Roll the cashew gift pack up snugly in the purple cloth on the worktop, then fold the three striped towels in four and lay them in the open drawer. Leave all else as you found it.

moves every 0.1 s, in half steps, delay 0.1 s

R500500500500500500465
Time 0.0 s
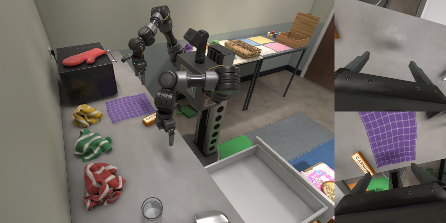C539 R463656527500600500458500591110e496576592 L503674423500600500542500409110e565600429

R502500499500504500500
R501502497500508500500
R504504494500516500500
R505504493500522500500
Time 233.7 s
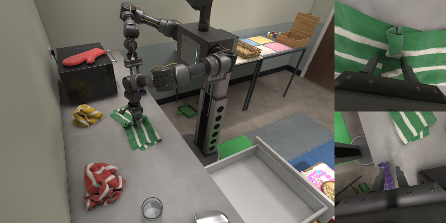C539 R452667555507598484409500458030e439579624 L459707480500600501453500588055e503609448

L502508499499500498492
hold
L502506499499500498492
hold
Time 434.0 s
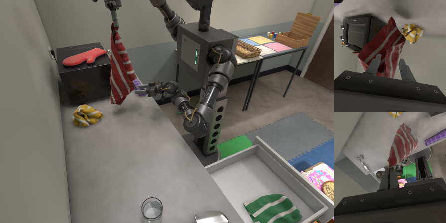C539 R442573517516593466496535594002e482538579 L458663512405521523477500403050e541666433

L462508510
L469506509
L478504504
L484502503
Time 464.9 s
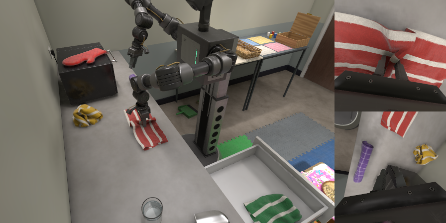C539 R448647553469594486462474411024e453554614 L469707480500600500460500592019e507605443

L501508497500500500491
L501506497499500498492
L502506499499500498495
L502508499500500500495
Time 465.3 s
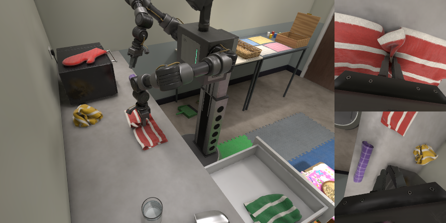C539 R448647553469594486462474411024e453554614 L469707480500600500460500592004e507605443

hold
L502506499
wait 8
L502508499
hold
L502506499
hold
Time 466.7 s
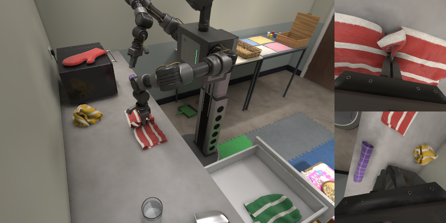C539 R448647553469594486462474411024e453554614 L469707480499600500460500592004e507605442

hold
hold
hold
hold
hold
L502508499
hold
L502506499
hold
hold
hold
hold
hold
hold
L502508499
hold
L502506499
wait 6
L502502499
L502496499
L502488499
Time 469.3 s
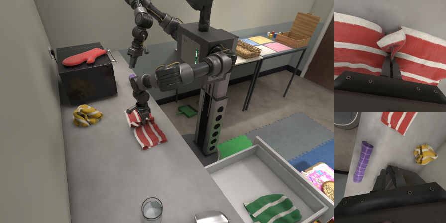C539 R448647553469594486462474411024e453554614 L470706480500600500460500592004e507605442

L500478500
L500468500
L500464500
L500462500499500498500
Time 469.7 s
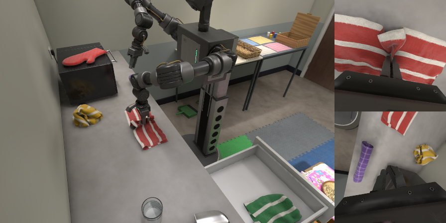C539 R448647553469594486462474411024e453554614 L470702479500600500460500592004e507602442

L500460500
L500462500
L500462500
L500462500
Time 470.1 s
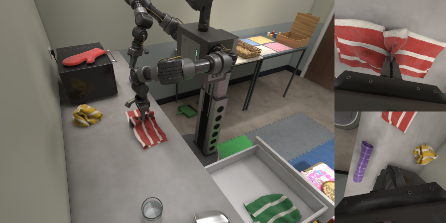C539 R448647553469594486462474411024e453554614 L470694479500600500460500592004e508597442

L500460500
L500460500
L502462499
L502466499
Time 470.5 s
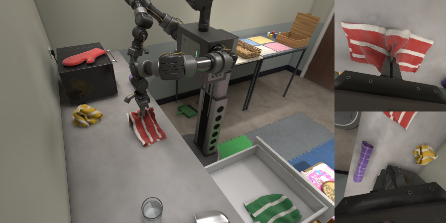C539 R448647553469594486462474411024e453554614 L470686479500600500460500592004e510592441

L500472500
L500478500
L500486500
L500492500
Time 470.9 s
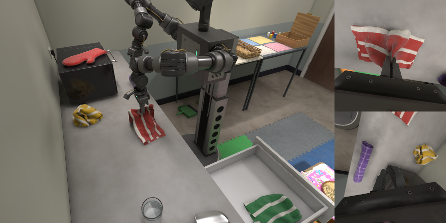C539 R448647553469594486462474411024e453554614 L470681479500600500460500592004e511588441

hold
hold
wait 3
L501496502e501490502
L501490502
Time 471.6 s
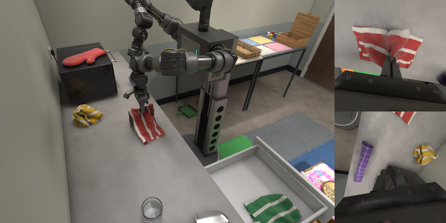C539 R448647553469594486462474411024e453554614 L470680479500600500460501592004e511587441

L500480500
L501474502
L503466501
L503462501
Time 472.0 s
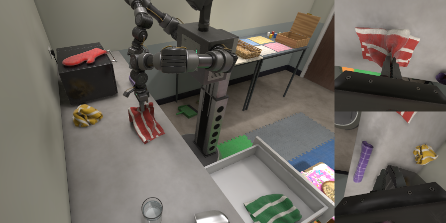C539 R448647553469594486462474411024e453553614 L470678479500600500460501592004e512584442

L502458499
L501460502
L501460502e512460510
L501460502e513452513
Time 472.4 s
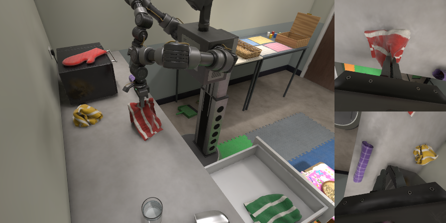C539 R448647553469594486462474411024e453553614 L470669479500600500460500592004e514579442

L503458501e515454513
L503458501
L502458499
L500458500
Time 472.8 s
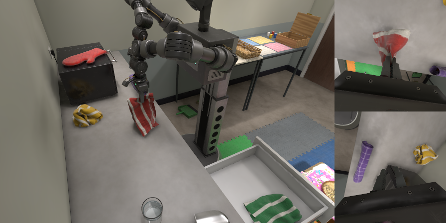C539 R448647553469594486462474411024e453553614 L470661480500600500460501592004e516571444

L500458500
L501460502
L503464501e512474507
L503470501e512472510
